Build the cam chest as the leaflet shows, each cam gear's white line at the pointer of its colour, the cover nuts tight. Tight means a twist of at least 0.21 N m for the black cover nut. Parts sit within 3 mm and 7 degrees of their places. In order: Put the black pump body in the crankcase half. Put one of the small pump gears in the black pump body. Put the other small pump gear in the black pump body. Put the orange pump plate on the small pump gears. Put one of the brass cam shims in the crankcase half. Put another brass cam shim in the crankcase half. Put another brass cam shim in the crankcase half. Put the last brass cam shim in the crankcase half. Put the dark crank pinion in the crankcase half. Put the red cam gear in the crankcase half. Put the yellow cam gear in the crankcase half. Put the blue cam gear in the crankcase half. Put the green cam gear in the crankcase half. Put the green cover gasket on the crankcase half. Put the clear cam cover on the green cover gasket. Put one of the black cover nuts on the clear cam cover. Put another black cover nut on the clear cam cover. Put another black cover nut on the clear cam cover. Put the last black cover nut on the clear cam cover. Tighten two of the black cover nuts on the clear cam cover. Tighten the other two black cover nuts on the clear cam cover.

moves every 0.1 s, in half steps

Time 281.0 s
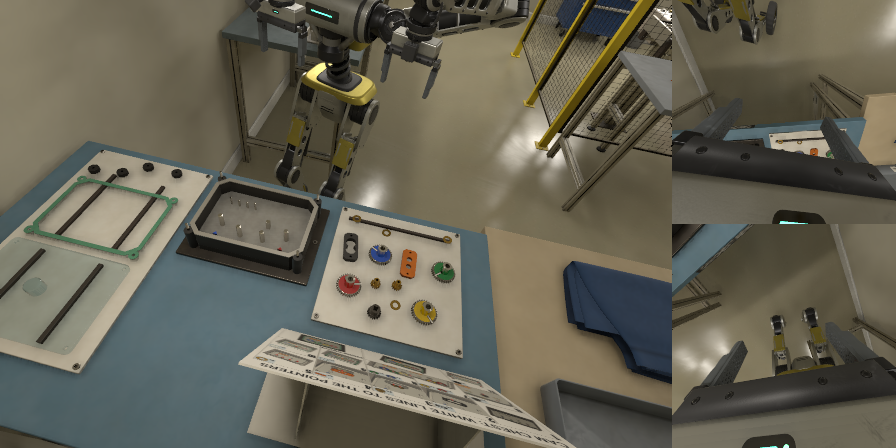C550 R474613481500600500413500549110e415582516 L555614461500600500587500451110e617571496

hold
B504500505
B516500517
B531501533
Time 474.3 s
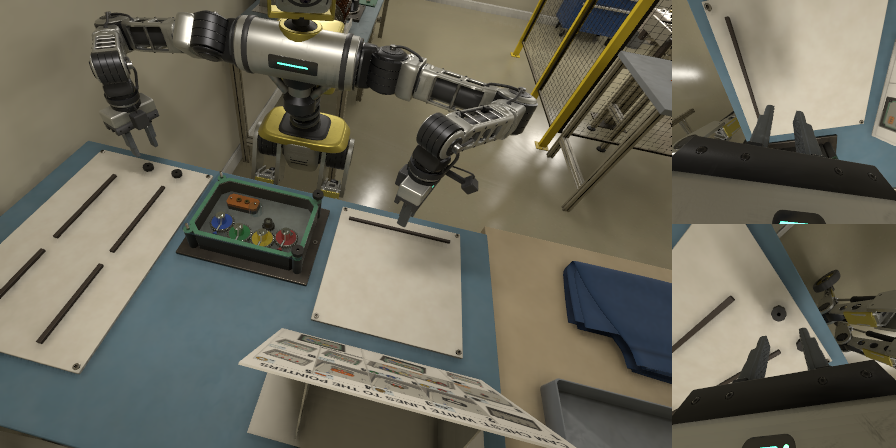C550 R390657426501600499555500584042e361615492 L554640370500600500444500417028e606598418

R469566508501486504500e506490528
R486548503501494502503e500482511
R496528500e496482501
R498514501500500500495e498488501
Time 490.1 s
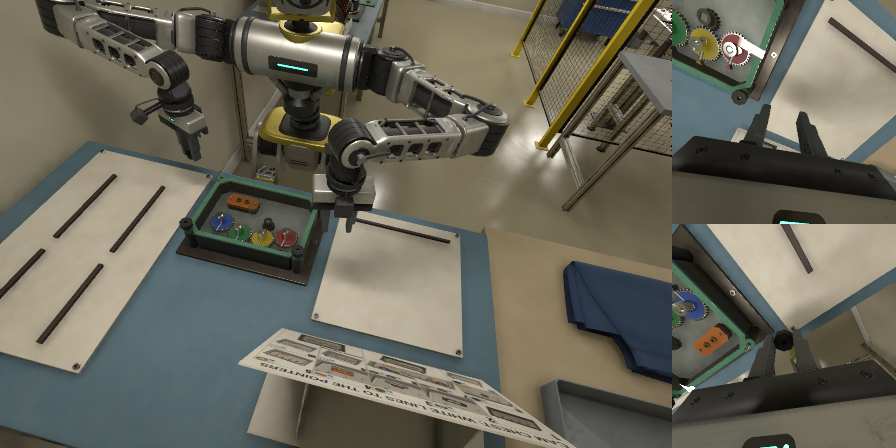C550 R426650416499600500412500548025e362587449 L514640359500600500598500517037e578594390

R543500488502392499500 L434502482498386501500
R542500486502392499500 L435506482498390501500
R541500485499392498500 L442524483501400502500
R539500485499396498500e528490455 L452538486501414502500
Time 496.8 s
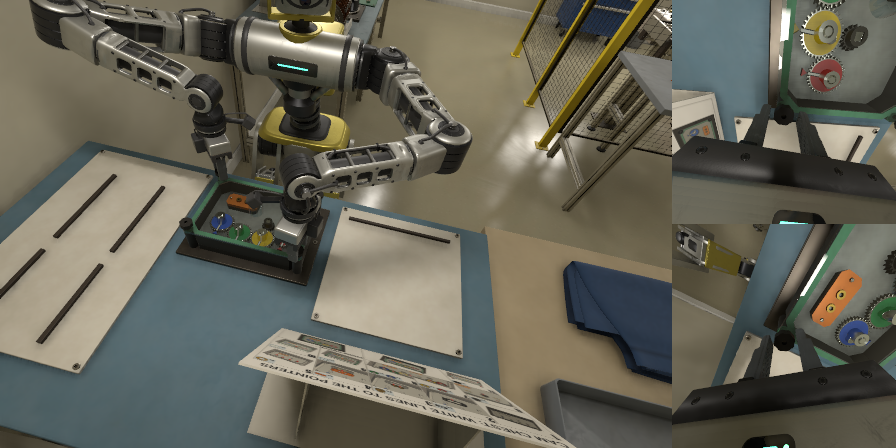C550 R442657411500600500551500414033e375582427 L496656354500600500534500594037e563600383

R500500500500388500500 L499504498500506500500
R500500500500386500500e500502500 L500500500500518500500
R499500498500386500500e502500499 L500500500500554500500e500496500
R499500498500388500500 L500500500500590500500
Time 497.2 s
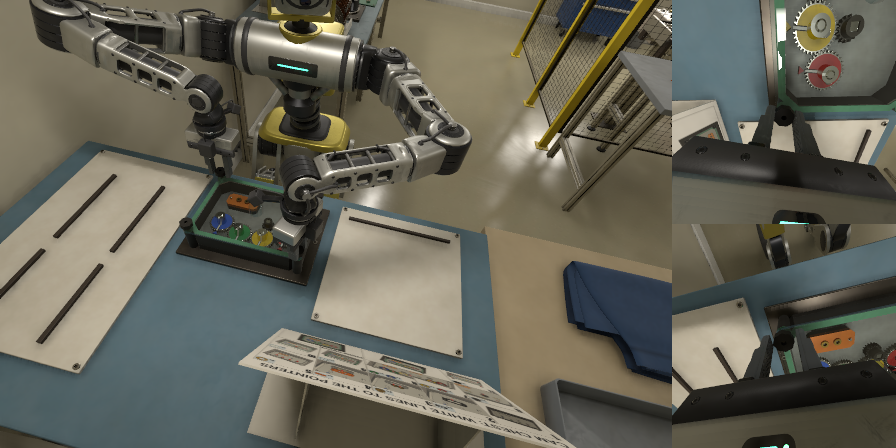C550 R442657410500600500600500491033e375583427 L496657354500600500551500586025e563600383

R500500500500388500500 L500500500500606500492
R500500500500388500500e498502501 L500500500500610500500
R500500500500388500500e500498500 L500500500500612500500e500496500
R500500500500388500500 L500500500500612500500
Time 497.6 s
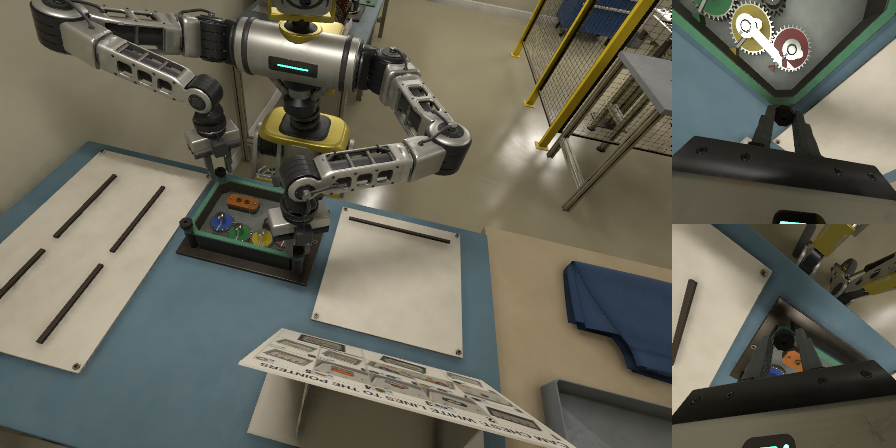C550 R442657410500600500574500567033e375584427 L496657354500600500597500523025e563600383

R500500500500386500500 L500500500500610500500
R500500500500386500500e498504501 L500500500500610500500
R500500500500388500500 L500500500500610500500
R500500500500388500500 L500500500500612500500e498496501
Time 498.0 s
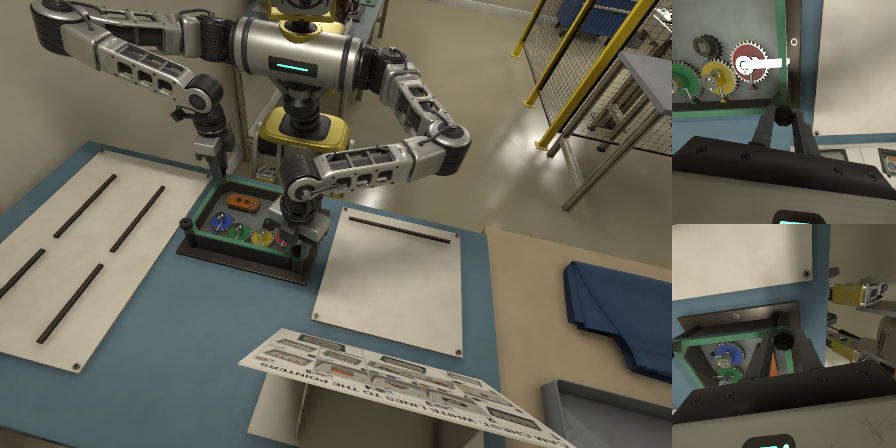C550 R442657410499600500500500600033e374585426 L496657354500600500584500445025e563601383

R500500500500388500500 L500500500500612500500
R500500500500388500500e498502501 L500500500500610500500
R501500502502388499500 L500500500500610500500
R500500500502388499500 L500500500500612500500
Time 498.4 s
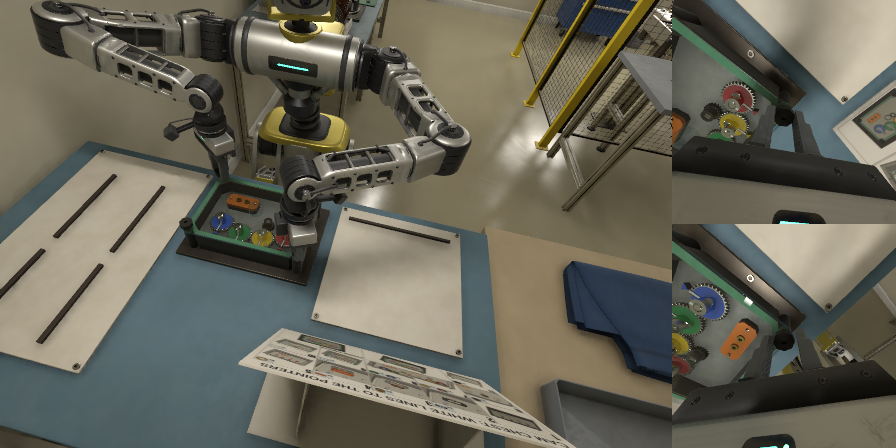C550 R442657411500600500426500568033e374586427 L496657354500600500517500401025e563601383

R500500500500388500500e500502500 L500500500500612500500e500498500
R500500500500388500500 L500500500500610500500
R500500500500386500500 L500500500500610500500
R500500500500388500500e498502501 L500500500500612500500
